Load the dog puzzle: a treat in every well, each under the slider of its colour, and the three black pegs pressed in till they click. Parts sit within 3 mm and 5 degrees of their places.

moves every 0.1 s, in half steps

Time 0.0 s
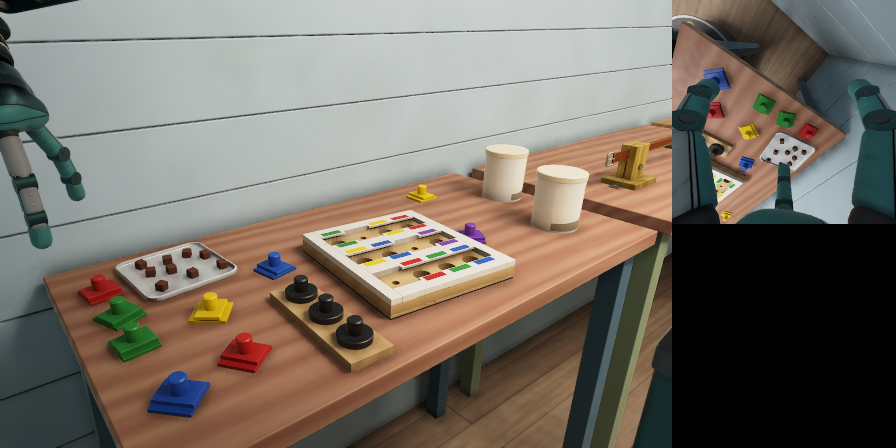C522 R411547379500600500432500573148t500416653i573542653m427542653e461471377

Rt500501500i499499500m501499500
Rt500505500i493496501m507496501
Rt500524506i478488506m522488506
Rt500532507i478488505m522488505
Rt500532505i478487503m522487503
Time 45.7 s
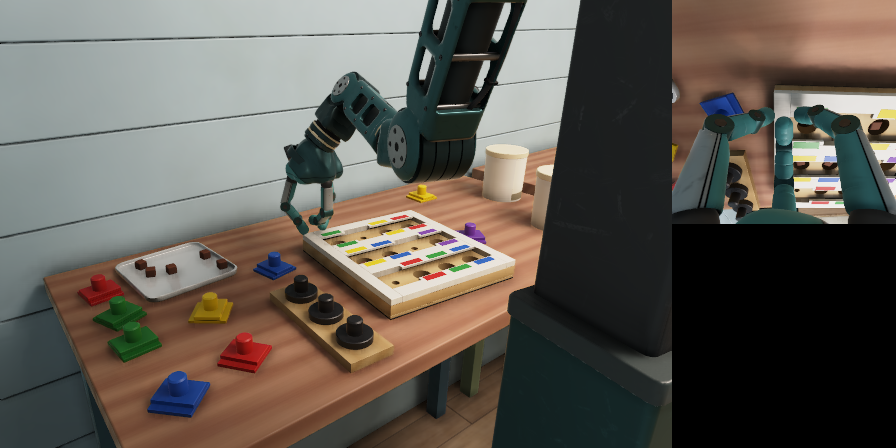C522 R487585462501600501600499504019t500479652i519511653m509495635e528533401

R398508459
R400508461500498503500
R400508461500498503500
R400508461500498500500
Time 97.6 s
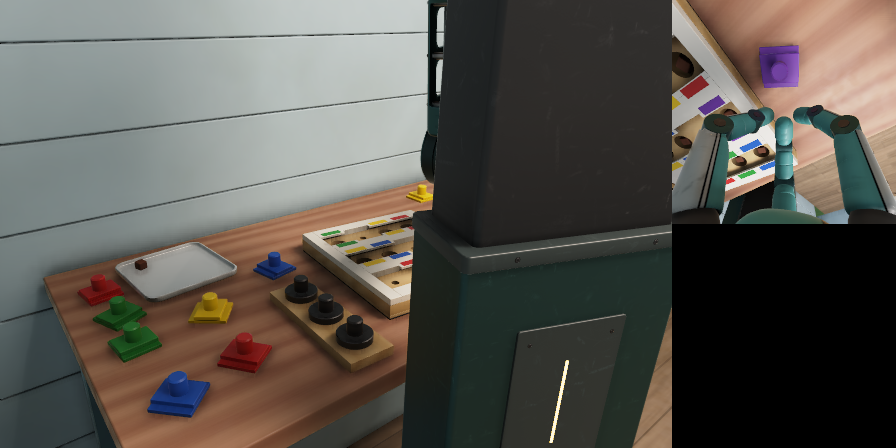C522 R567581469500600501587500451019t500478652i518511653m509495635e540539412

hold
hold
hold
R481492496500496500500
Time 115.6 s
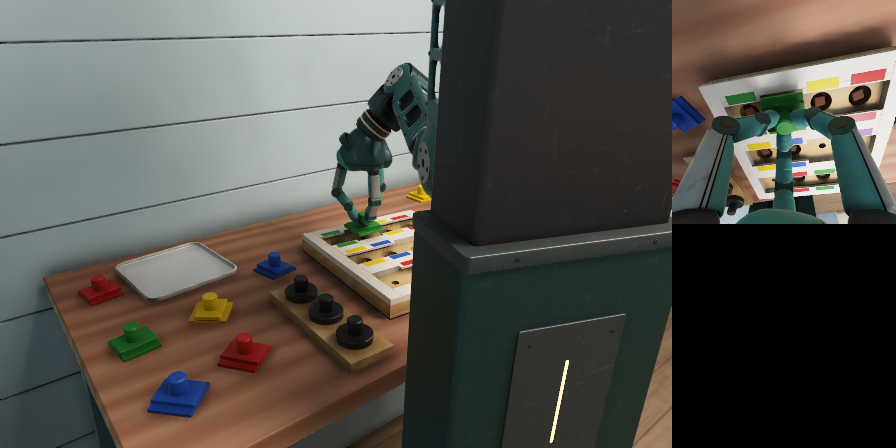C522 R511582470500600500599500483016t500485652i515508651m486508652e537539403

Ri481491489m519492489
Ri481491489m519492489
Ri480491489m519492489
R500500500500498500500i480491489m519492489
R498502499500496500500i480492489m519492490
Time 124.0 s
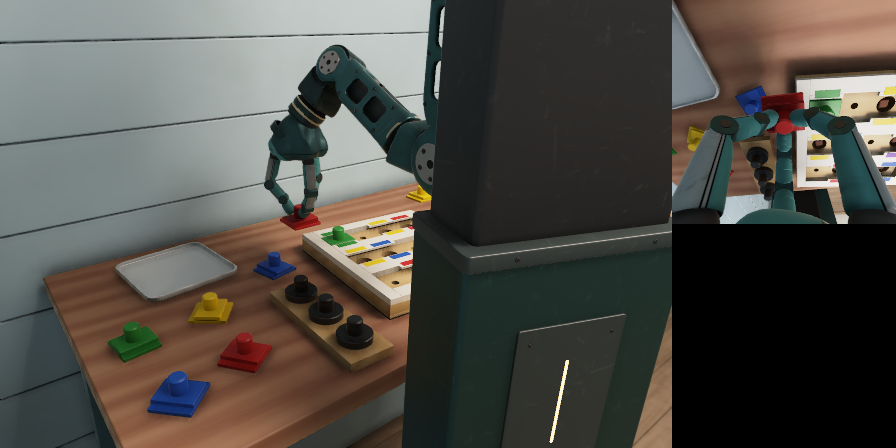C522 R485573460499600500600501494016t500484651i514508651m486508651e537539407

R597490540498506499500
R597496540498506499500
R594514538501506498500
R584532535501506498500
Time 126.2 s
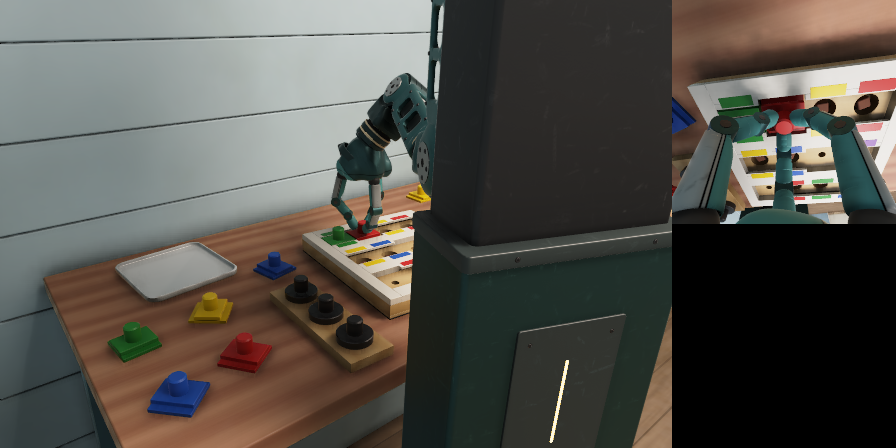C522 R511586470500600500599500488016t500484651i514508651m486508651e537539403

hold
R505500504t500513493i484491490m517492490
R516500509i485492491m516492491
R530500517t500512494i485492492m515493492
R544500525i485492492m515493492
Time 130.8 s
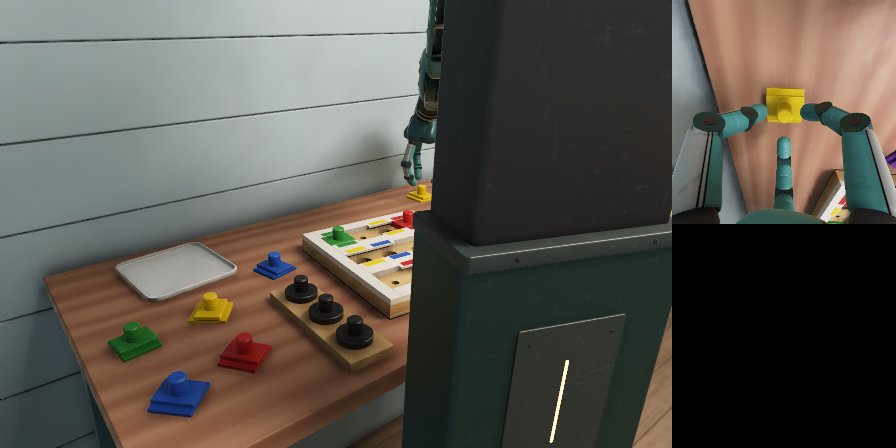C522 R551587545500600500514500401043t500470652i526515652m474515652e544518463

R503524500t500511500i490494500m509495500
R503524500502500501500t500512500i490494500m510494500
R500518500t500503500i498499500m502499500
R498510499t500505498i493496497m507496497
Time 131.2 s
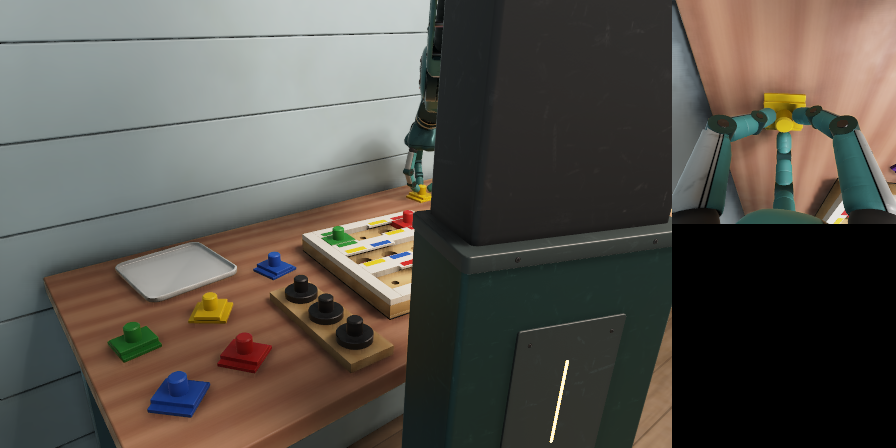C522 R551591545500600501514501401023t500481652i517510653m483510652e545517464

R498504499t500502500i498499500m502499500
Rt500502499i497498499m503498499
R500500500t500507497i491495495m509495496
Rt500513494i483490490m516491491
Rt500514493i482490489m518490489
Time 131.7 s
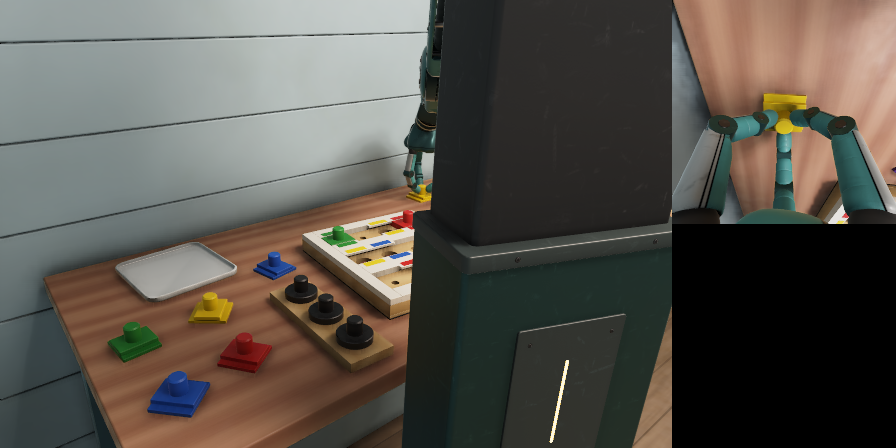C522 R551592545500600501514501401016t500483651i514508651m485508651e545517464

hold
hold
R494488488500494500500i484491490
R485478474500488500500
R474476451500478500500
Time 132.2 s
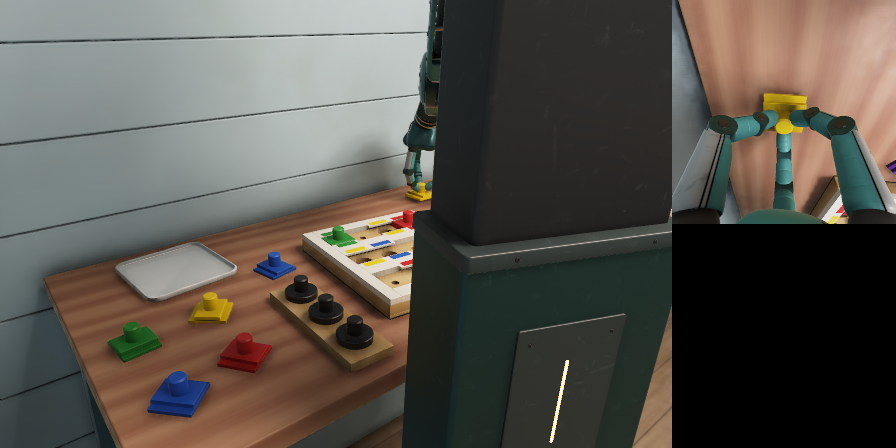C522 R550590543500600501518501402016t500484651i514508651m486508651e544521460

R464476434500468500500
R460478426498464499500
R462480430497464500500
R464484434499464502500
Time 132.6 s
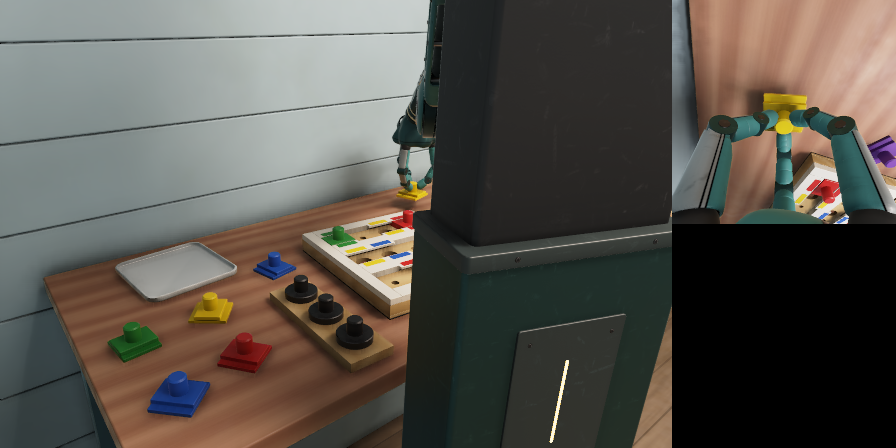C522 R542585528500600501542501409016t500484651i514508651m486508651e541530446

R465486437499464502500
R465486437500464500500
R466484438500464500500
R468484439497464500500
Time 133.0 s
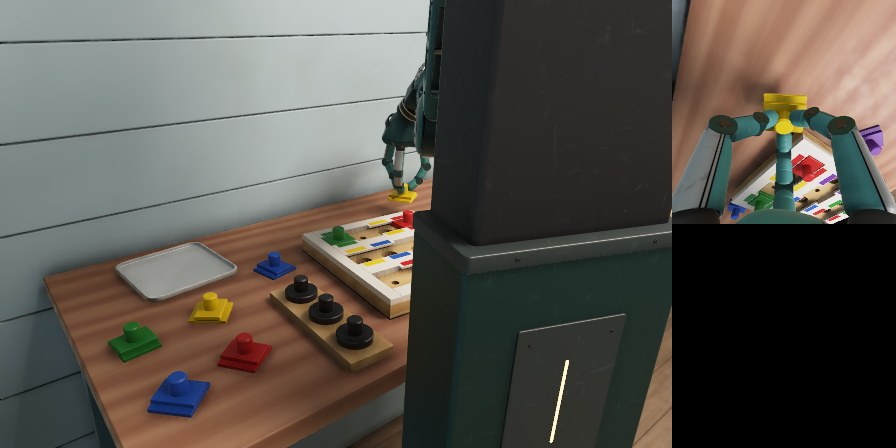C522 R535581514500600502565501424016t500484651i514508651m486508651e539535435

R468484439497464500500
R468486439499464502500
R467486441499464502500
R467484441498464499500
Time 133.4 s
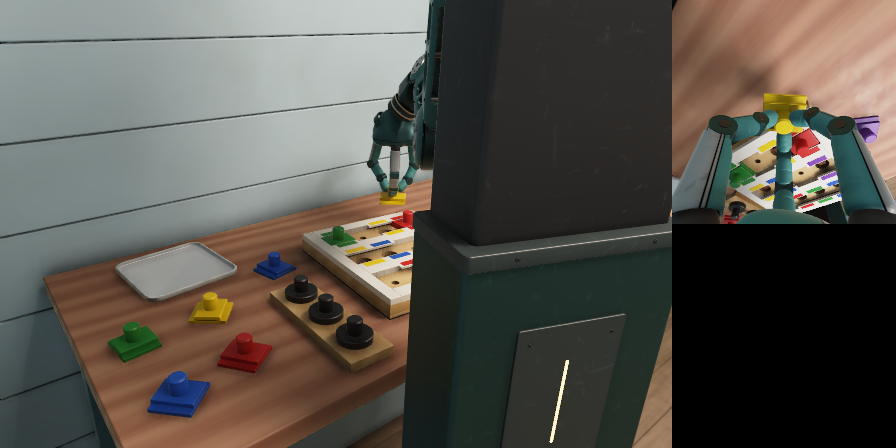C522 R528578500500600501583501445016t500484651i514508651m486508651e538537426

R468484439498464499500
R466486438499464502500
R465486437499464502500
R466486435500464500500
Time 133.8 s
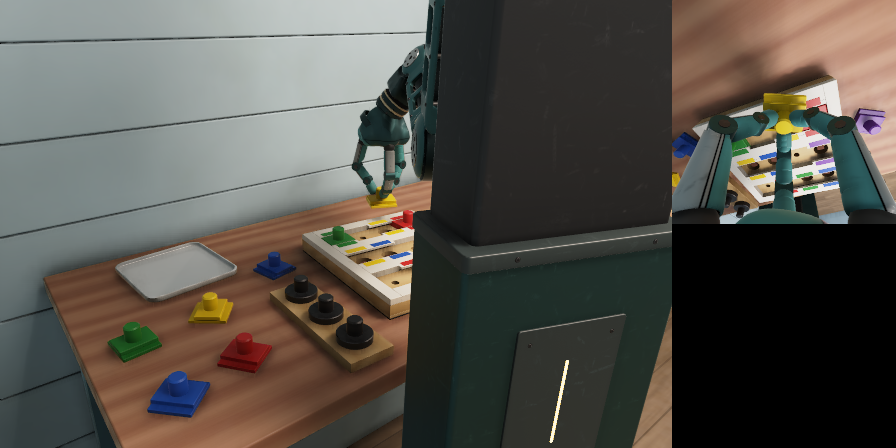C522 R520575487500600501595501470016t500484651i514508651m486508651e536538418

R466492432498464499500
R463508433497466500500
R466526438499468502500
R478538459499472502500
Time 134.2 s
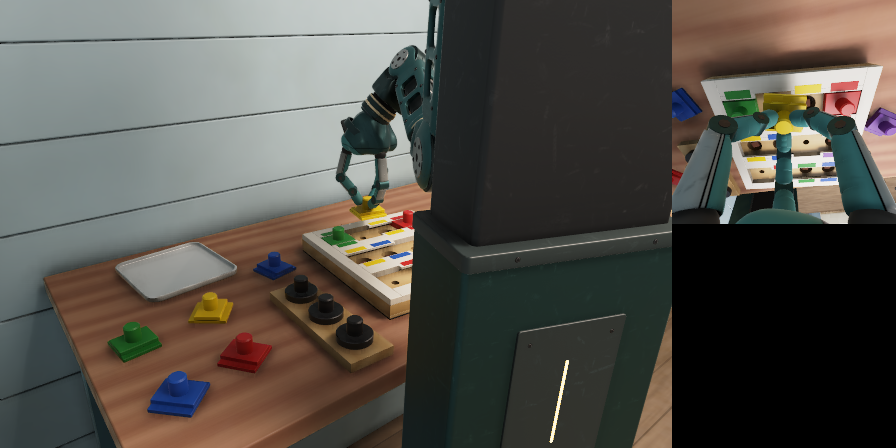C522 R513576472500600501600500495016t500484651i514508651m486508651e536539408

R490540480500480500500
R496526495500490500500
hold
hold
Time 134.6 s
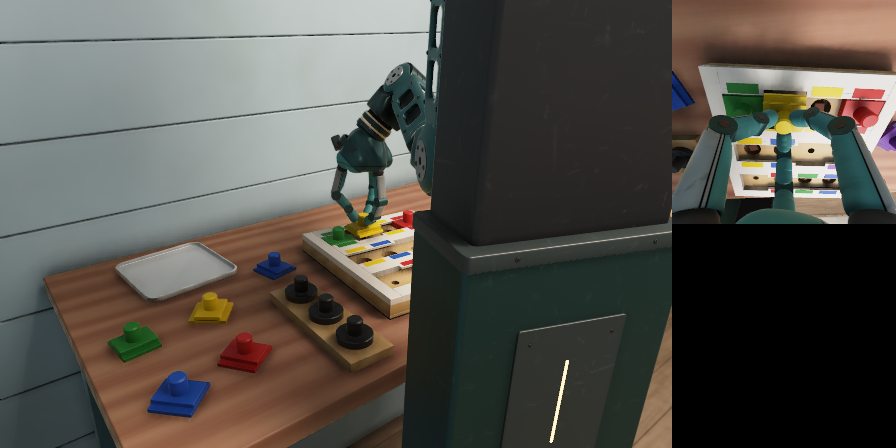C522 R512582470500600501600500505016t500484651i514508651m486508651e537539406

hold
R500500500
R500504500
R499508502499498502500
R499508502
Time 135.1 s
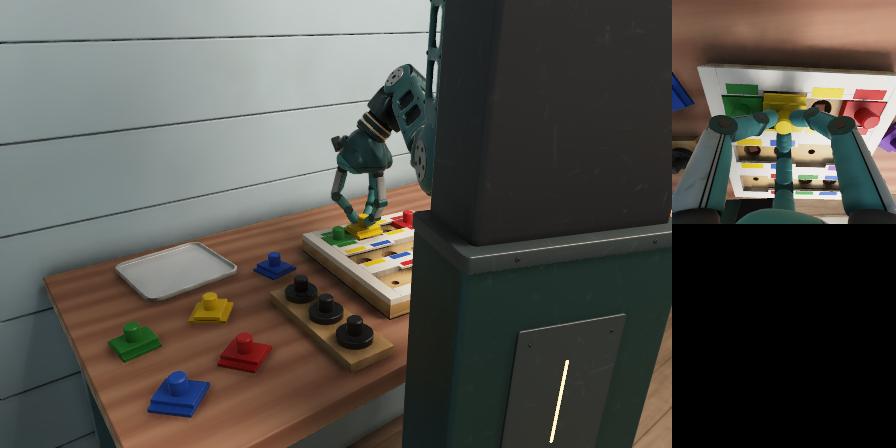C522 R511583470499600500600501505016t500484651i514508651m486508651e537539406

R500508503
R500510500
R500510500
R501508498
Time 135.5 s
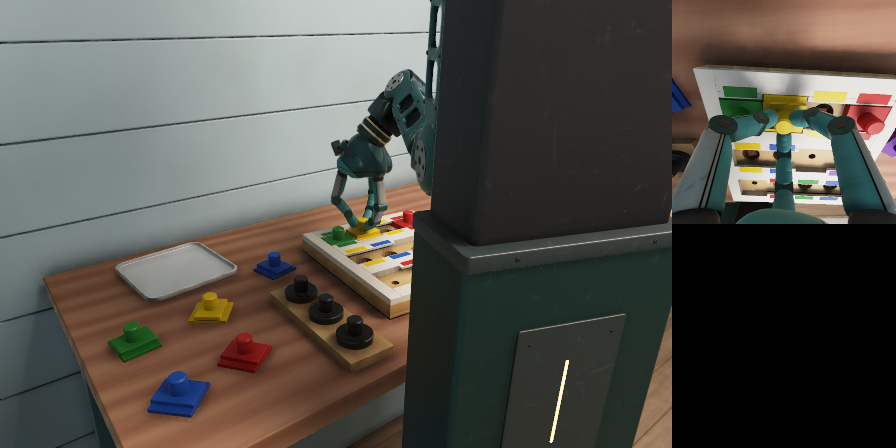C522 R511585470499600500600501506016t500484651i514508651m486508651e537539406

R500508500
hold
R500502500
hold
hold
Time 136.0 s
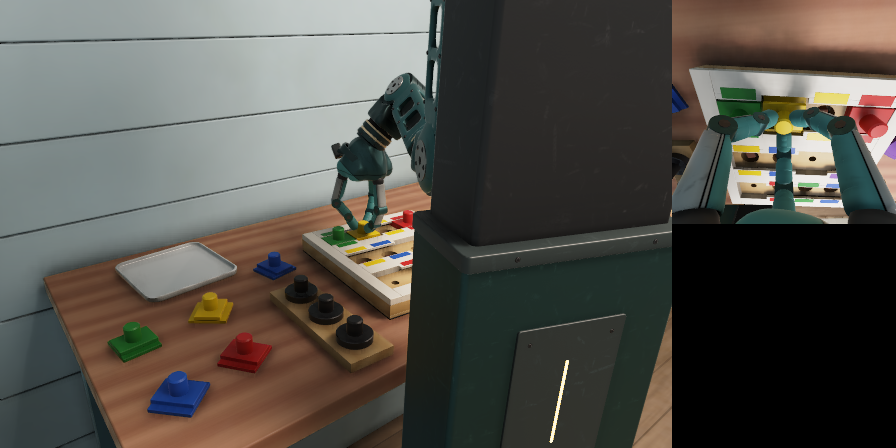C522 R511586470499600500600501506016t500484651i514508651m486508651e537539406

R511500506
R525500513501500498500
R538500523
R547500527
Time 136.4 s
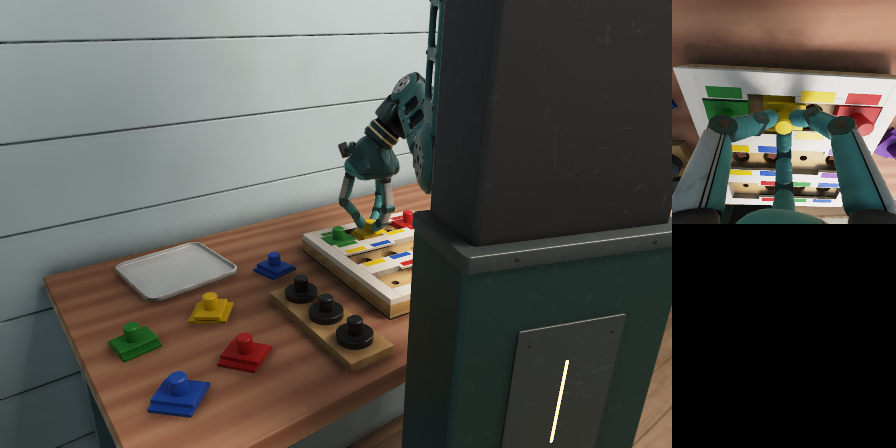C522 R516586473500600501600500506016t500484651i514508651m486508651e536539408

R544500525
R531500518i484491491
R516500509
hold
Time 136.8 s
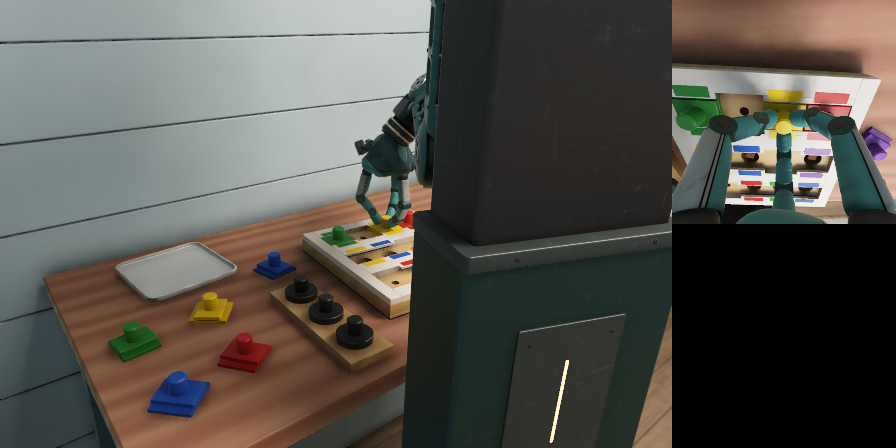C522 R523586477499600500600501506016t500484651i514508651m486508651e537539412

hold
hold
Rt500506497i492496496m509495495
R500496500t500499500i499500500m501500500
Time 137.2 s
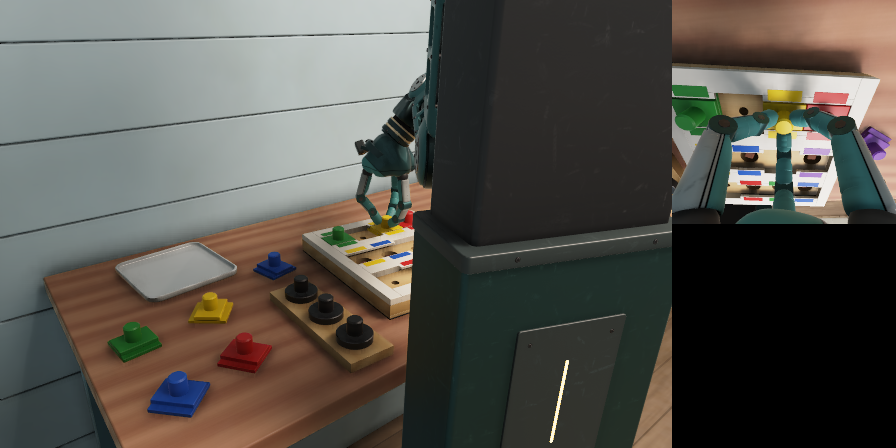C522 R523586477500600501600500506017t500483651i514508651m485508651e537539412

R500482500i501500500m499500500
R500472500t500499500i501501500m499501500
R500476500t500499499i502501499m499501499
R500488500498500499500t500493500i506504500m494504500
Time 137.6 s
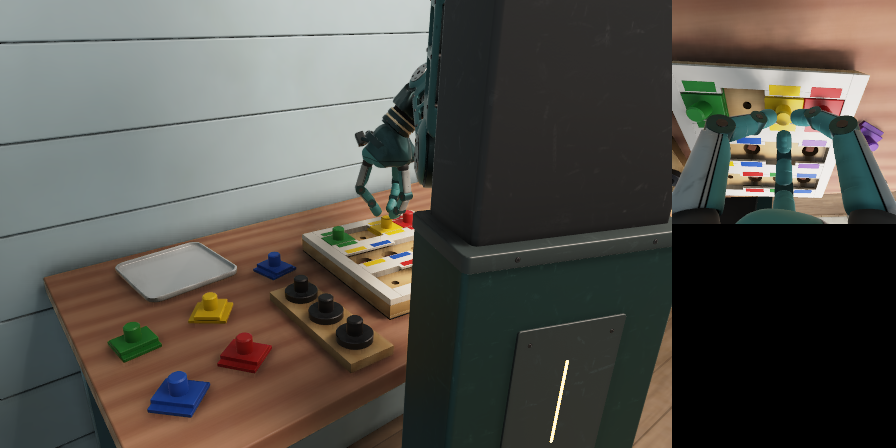C522 R523581477500600501600500506021t500481651i516509651m484509651e537539413

R500496500t500489501i510506501m491505501
R500498500m491505501
Rm494503501
Rt500498501i503502501
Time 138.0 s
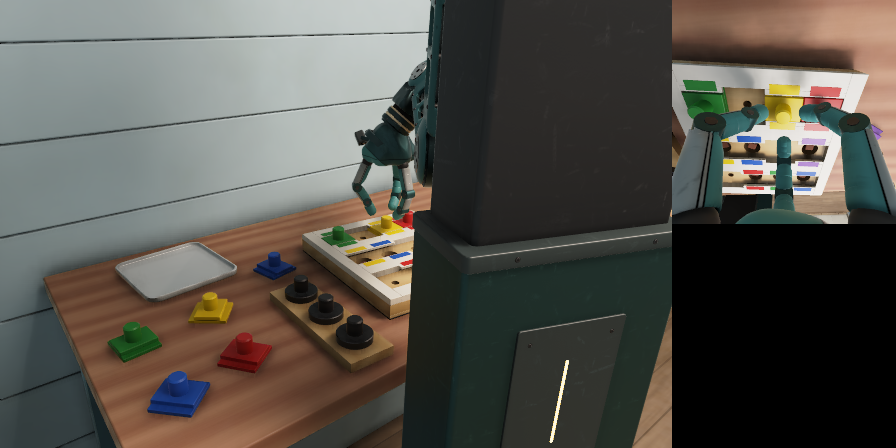C522 R523581477500600500600500506041t500471652i525514652m475515652e537539414

hold
R500490500t500499500e500490500
R500476500e500476500
R500466500e500466500
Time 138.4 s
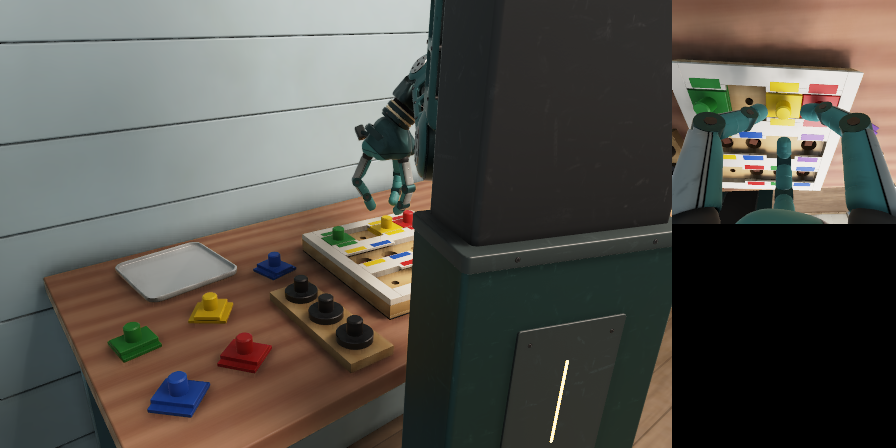C522 R523577477500600500600500506043t500470652i526515653m474515652e537536414

R500470500e500468500
R500482500e500480500
hold
hold
hold
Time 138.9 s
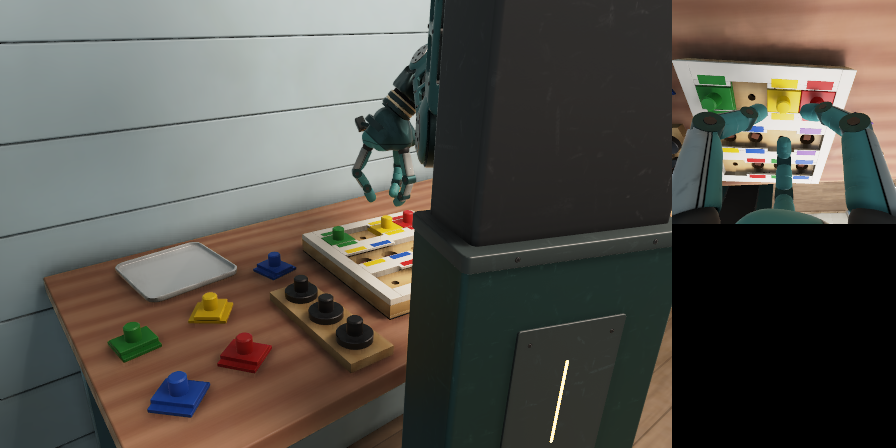C522 R523574477500600500600500506043t500470652i526515653m474515652e537532414

R500500500 B495500496
B483500487
B468501474
B455502462
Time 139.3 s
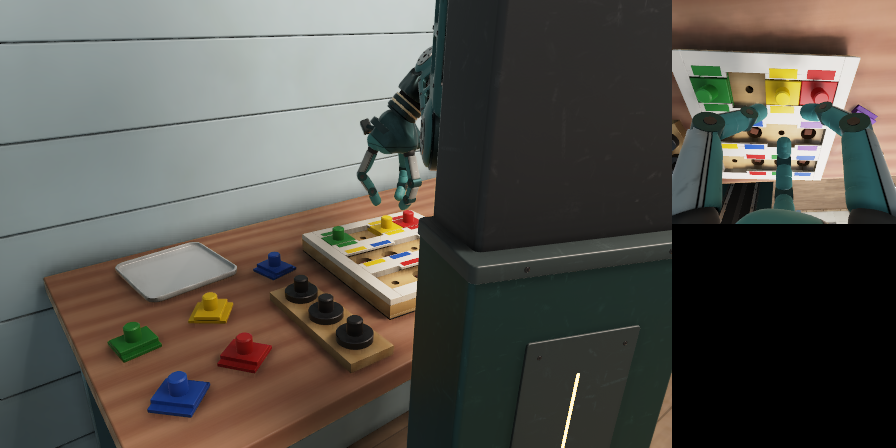C522 R527575472501600499600499503044t500470652i526515653m474515652e539532407

B446502457
R504496491 B442503456
B443503455
B450502461
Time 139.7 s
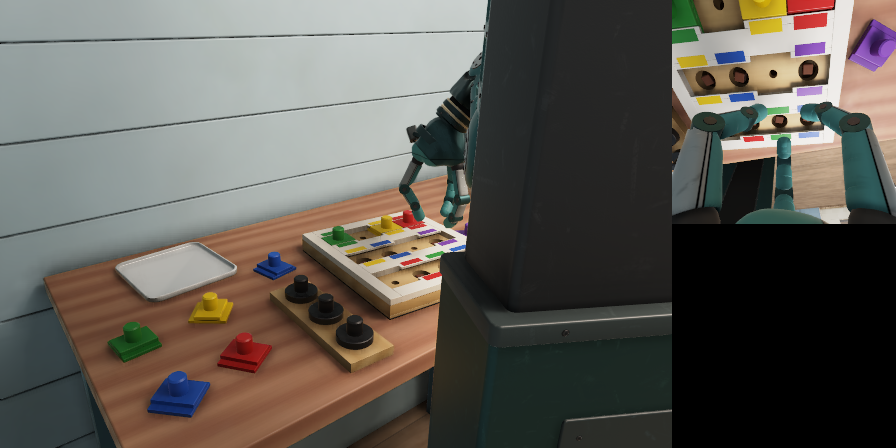C522 R544574447500600500599500490044t500470652i526515653m474515652e547532384

B460502470
B473501479
R498502506 B488501491
hold
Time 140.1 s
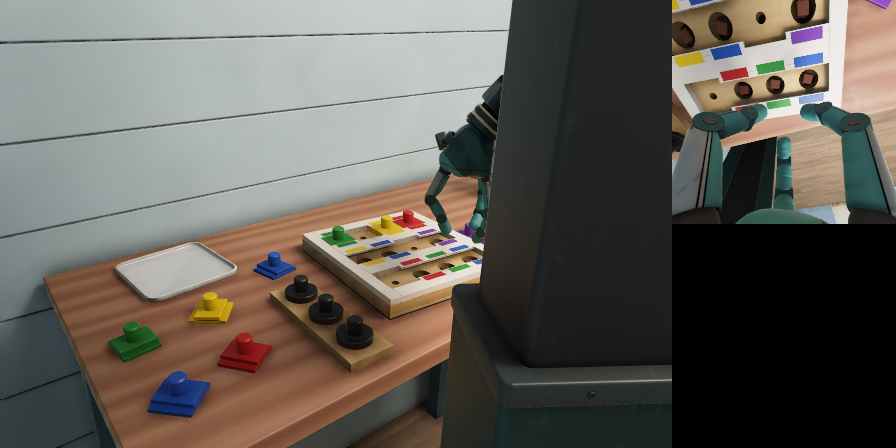C522 R551574434500600501599500483044t500470652i526515653m474515652e549532371

hold
hold
hold
hold
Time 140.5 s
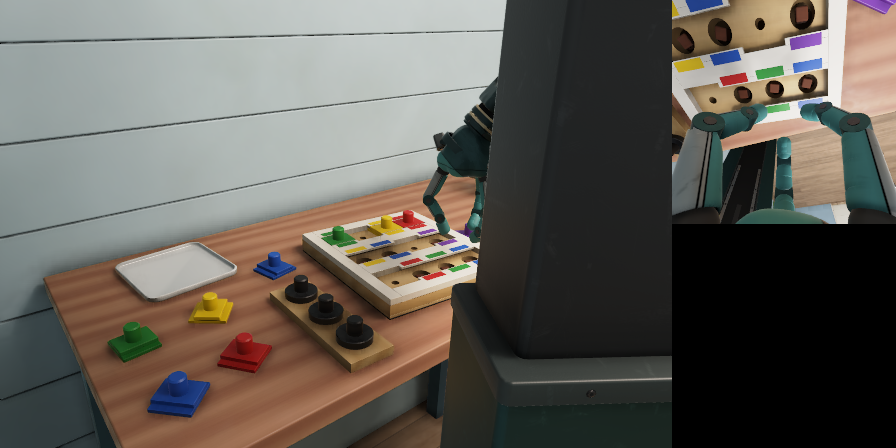C522 R550574436500600500599500483044t500470652i526515653m474515652e549532371

hold
hold
hold
R481504506500494500500 B500500500
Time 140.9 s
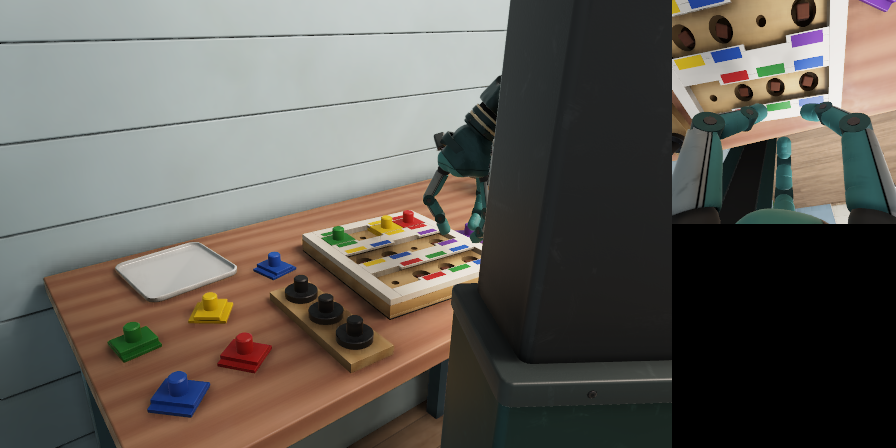C522 R550574436500600500599500483044t500470652i526515653m474515652e549532371

R458506506500486500500
R436508510500476500500
R420510513500470500500
R416512515500466500500
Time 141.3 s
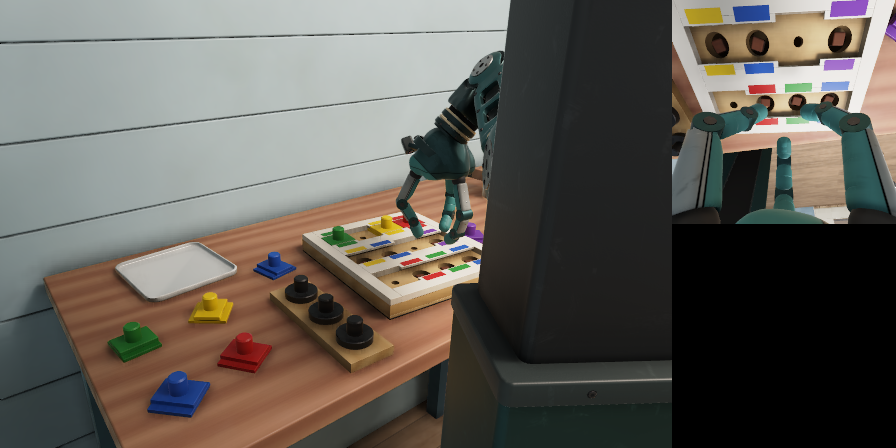C522 R537576437501600500600499500044t500470652i526515653m474515652e548532373

R419512515500464503500
R422510514500464503500
R423508513500466503500
R424510511499466502500
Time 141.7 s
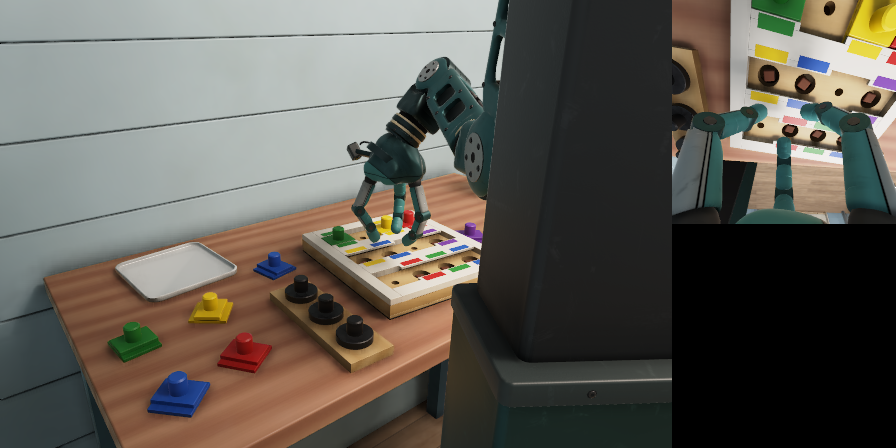C522 R520578441501600500597499526044t500470652i526515653m474515652e546531380

R427510511499464502500
R428510514500464500500
R428510514502466501500
R426510512500466503500
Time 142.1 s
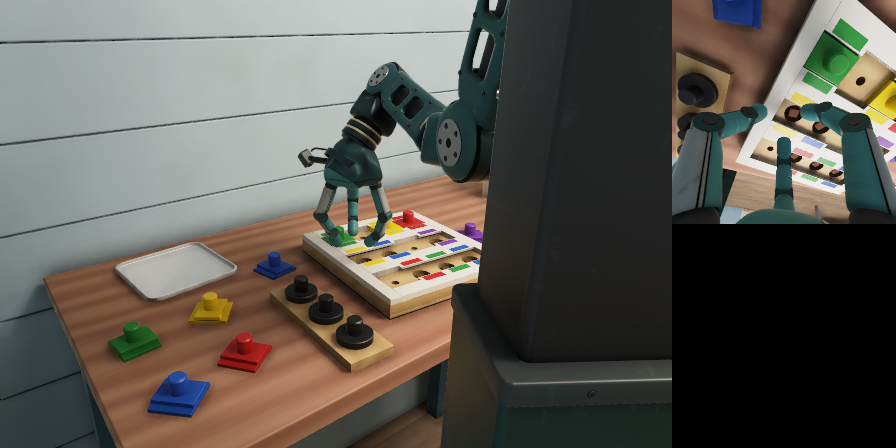C522 R504581443501600500586499551044t500470652i526515653m474515652e540528390

R426508512499464502500
R423508513499464502500
R420510513502466501500
R416514515502466501500
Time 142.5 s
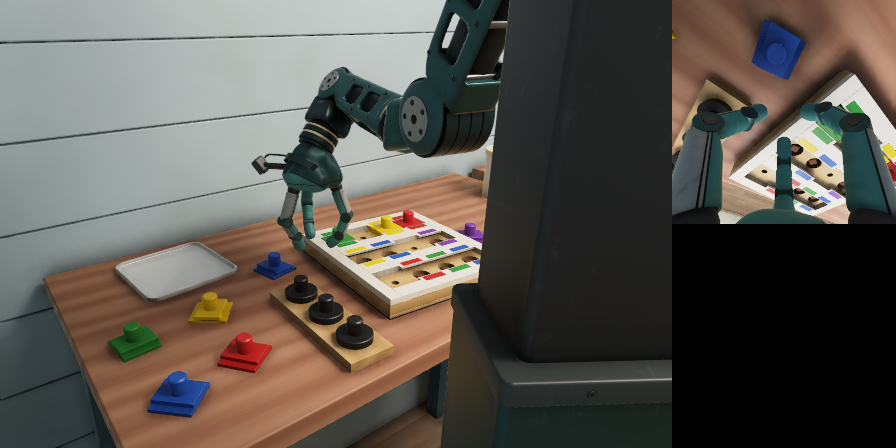C522 R487583446501600500570500572044t500470652i526515653m474515652e530523400

R416516515499468502500
R434516511499474502500
R455516507500482500500
R478510503500490500500
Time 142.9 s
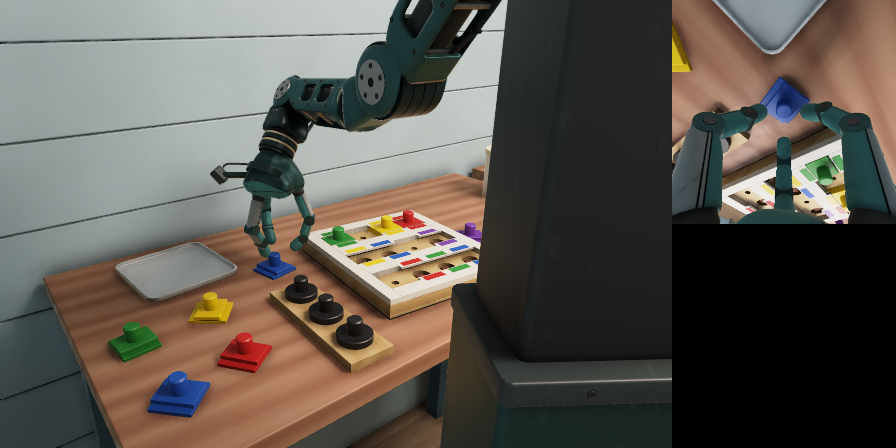C522 R472587448501600500554500584044t500470652i526515653m474515652e518514410

hold
hold
hold
R501512498t500502500i497498500m502499500
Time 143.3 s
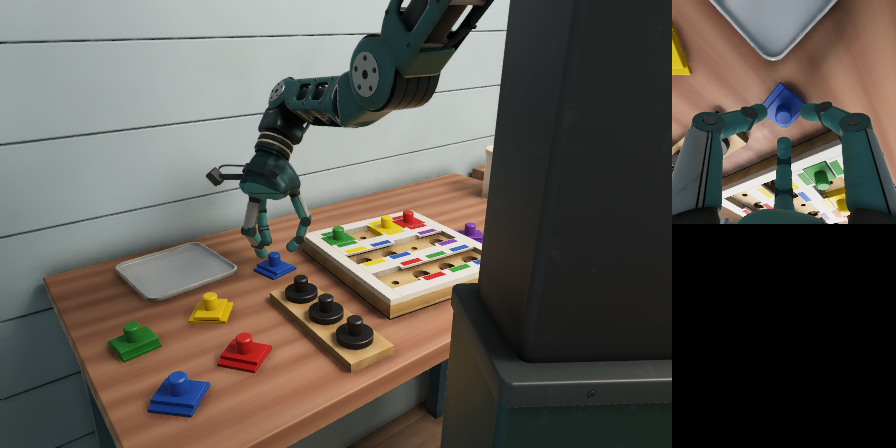C522 R472587448500600500553500585044t500470652i526515653m474515652e517512411

R501524498502502501500t500508500i492496500m506496500
R503524500t500511500i489494500m510495500
R503520500t500511500i490494499m510494500
R500510500t500505500i495497499m504498500
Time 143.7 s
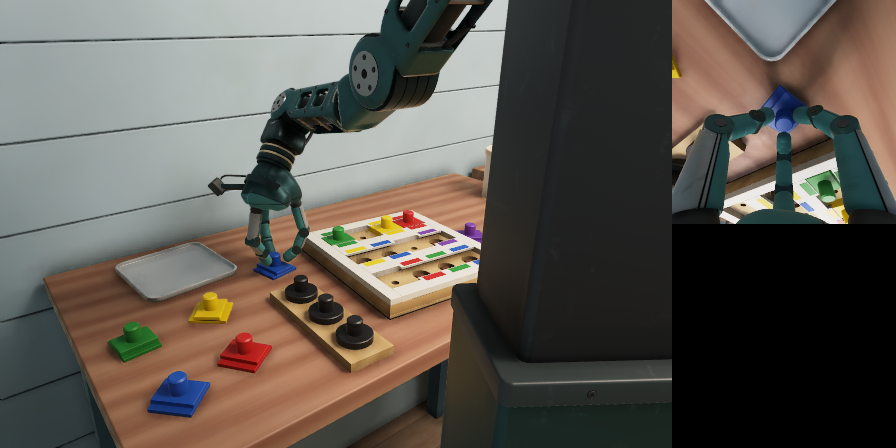C522 R472592448500600500553500585023t500480652i517510653m482510652e516512411

Rt500504500i497498500m504498500
Rt500503499i495497498m504498498
Rt500507496i490495495m509495495
Rt500509496i488493493m511494494
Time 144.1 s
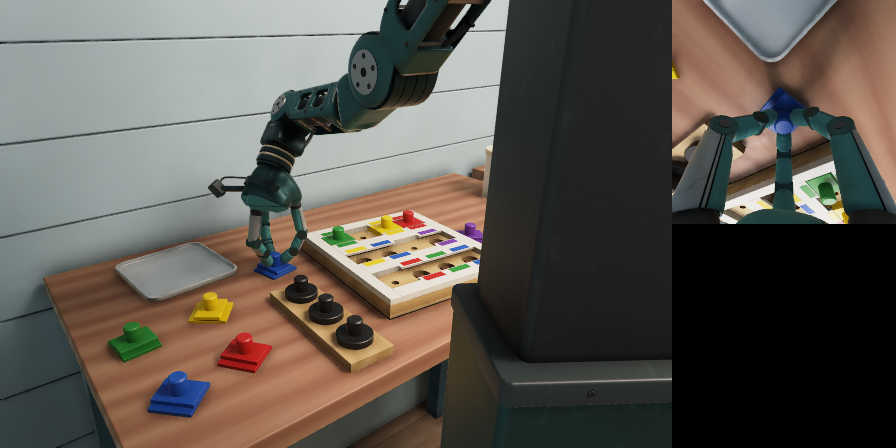C522 R472592448500600500553500585017t500483652i514508652m485508652e516512412

Rt500510495i486492492m512493493
hold
hold
R503488500500506500500
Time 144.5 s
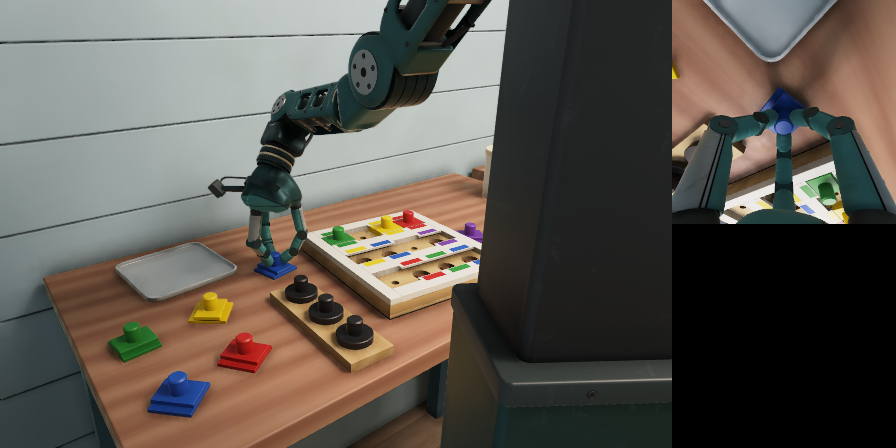C522 R472592448500600500554500584017t500483652i514508652m486508651e516512412

R504476498500512500500
R514470495500522500500
R523468489500532500500
R531472485499536502500t500510495i486492492m512493493
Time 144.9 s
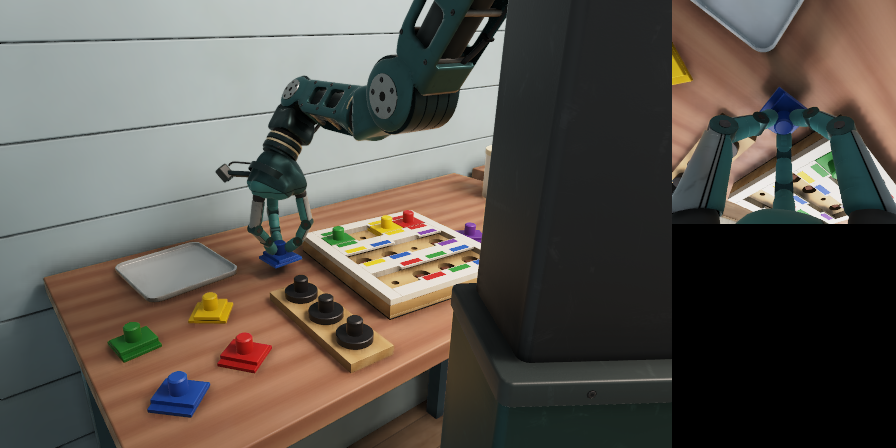C522 R475585447500600500569500573017t500483652i514508652m486508651e522518405

R535478483500536500500t500511494i484491490m514492492
R535486483500536500500t500513493i482489489m516491491
R535490483500536500500t500514493m517490490
R535492483500536500500i482489489
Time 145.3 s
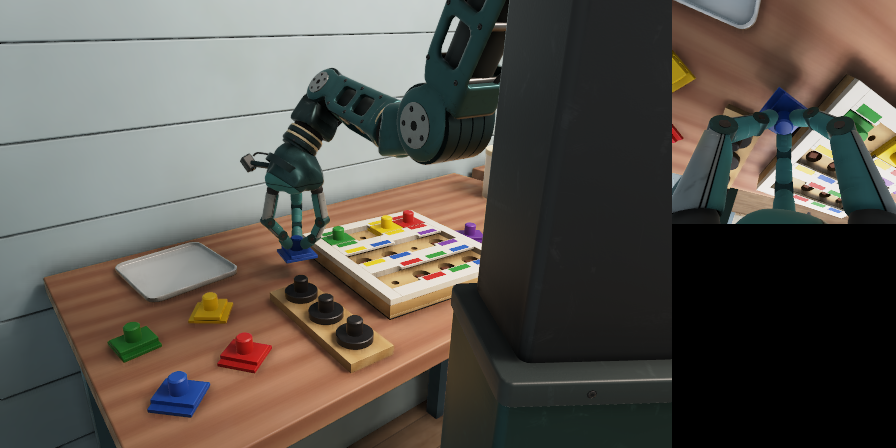C522 R483582443499600500586500551016t500484651i514508651m486508651e530525396

R534494485500536500500
R534494485498536499500
R534496485500536500500
R534496485500536500500
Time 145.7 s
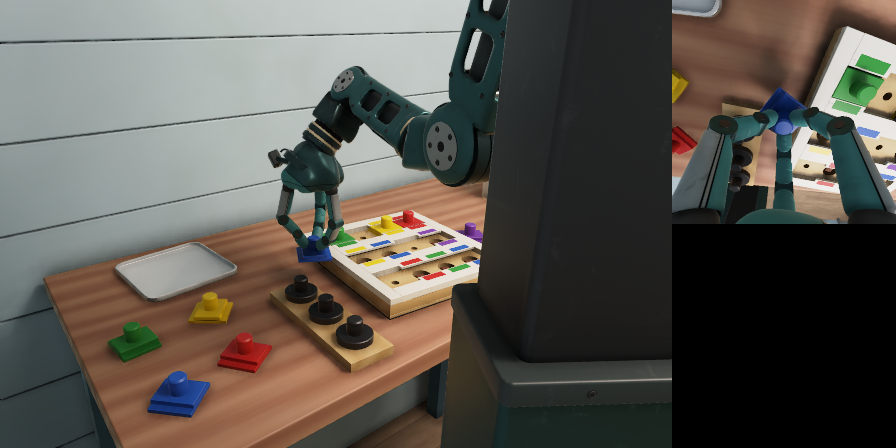C522 R490581440499600500597501526016t500484651i514508651m486508651e537529387

R532496484500534500500
R532496484500534500500t500511495i485491491m514492493
R534498485500536500500t500509496i487492493m511494494
R532498484498536499500i487492493
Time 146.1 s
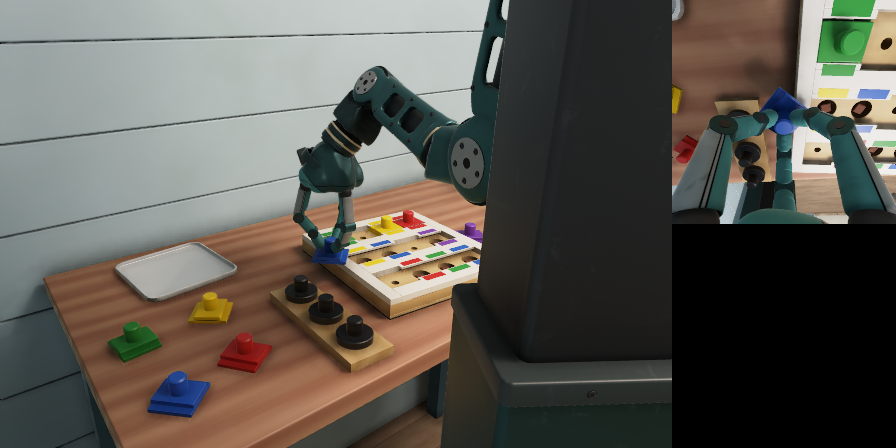C522 R498580436499600500600501499017t500483651i514508652m486508651e542531378

R531496485500536497500i487492493
R532496487501536498500i487492493
R534496485500536500500
R535496483500536500500
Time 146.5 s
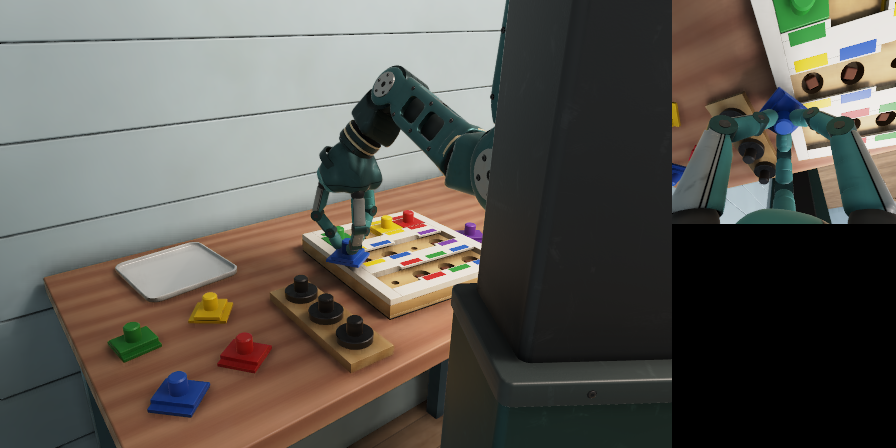C522 R505579433499600500596501472017t500483651i514508652m486508651e546532369

R535496483500536500500
R535498483500536500500
R535498483500536500500
R535498483501536498500
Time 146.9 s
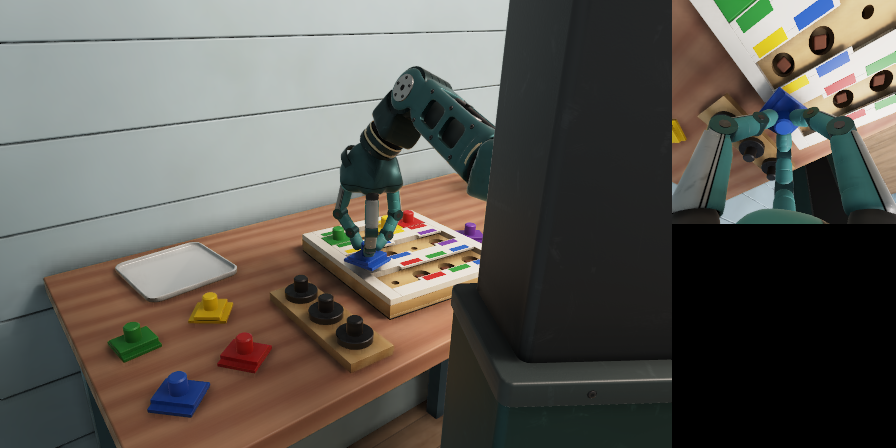C522 R512579430499600500585501447017t500483651i514508652m486508651e550532360

R538500483500536497500
R539506481498536499500
R539510481500534500500
R528514486501526498500
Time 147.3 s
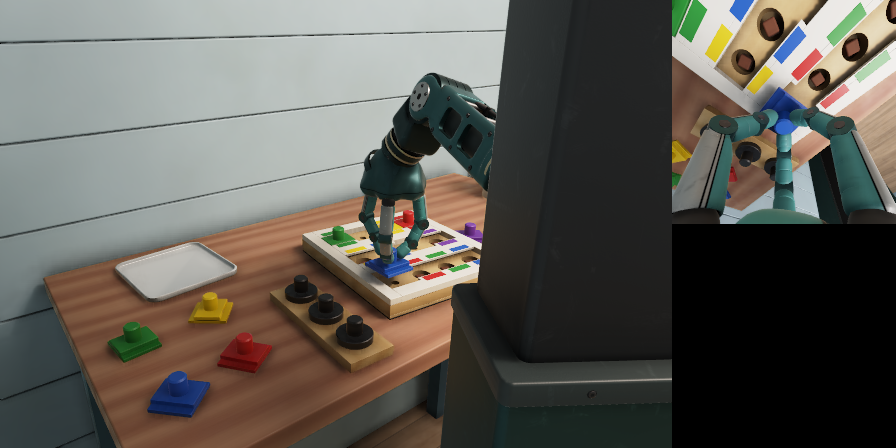C522 R520580426499600500568501427017t500483651i514508652m486508651e552531351

R518514493501518498500
R507510498500510500500
hold
hold
